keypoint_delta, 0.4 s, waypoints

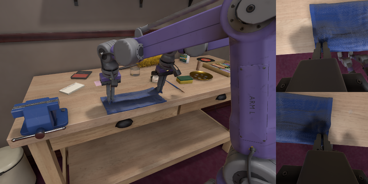R 119 361 709, -10 97 22, 91 0 40, 4. L -123 361 603, -10 97 22, 91 0 41, 4. Camera 1307, 1 47 88, 100 -1 0

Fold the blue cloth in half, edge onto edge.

R510518478496500498504500501 L508518483504500501496500497
